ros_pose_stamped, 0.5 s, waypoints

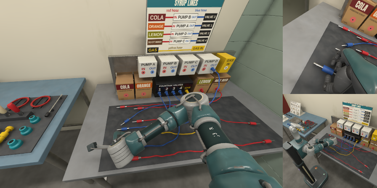R 378 104 1, -2 26 -96, 100 -8 -4, 17, tips 17 25 106, 17 69 108, 6 44 74, -10 40 66, -21 39 59. Base. Head -6 41. Camera 136 -10 567, 75 -8 -66, -10 -99 0
pose: {position: {x: 0.3783, y: 0.1035, z: 0.0009}, orientation: {x: -0.729, y: -0.672, z: -0.083, w: 0.105}}
gripper: {position: 0.0166}
thumb: {thumb_x: 0.0171, thumb_y: 0.0248, thumb_z: 0.1062}
index: {index_x: 0.0169, index_y: 0.0693, index_z: 0.1080}
middle: {middle_x: 0.0061, middle_y: 0.0436, middle_z: 0.0743}
ring: {ring_x: -0.0099, ring_y: 0.0399, ring_z: 0.0662}
little: {little_x: -0.0211, little_y: 0.0395, little_z: 0.0593}
base: {forward: 0.0000, left: 0.0000, turn_left: 0.000}
head: {pan: -0.104, tilt: 0.716}

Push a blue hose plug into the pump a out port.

pose: {position: {x: 0.3779, y: 0.1034, z: -0.0020}, orientation: {x: -0.729, y: -0.672, z: -0.083, w: 0.105}}
thumb: {thumb_x: 0.0171, thumb_y: 0.0247, thumb_z: 0.1062}
index: {index_x: 0.0172, index_y: 0.0696, index_z: 0.1084}
middle: {middle_x: 0.0061, middle_y: 0.0436, middle_z: 0.0738}
ring: {ring_x: -0.0100, ring_y: 0.0400, ring_z: 0.0657}
little: {little_x: -0.0217, little_y: 0.0396, little_z: 0.0592}
base: {forward: 0.0000, left: -0.0007, turn_left: 0.000}
head: {pan: -0.103, tilt: 0.729}
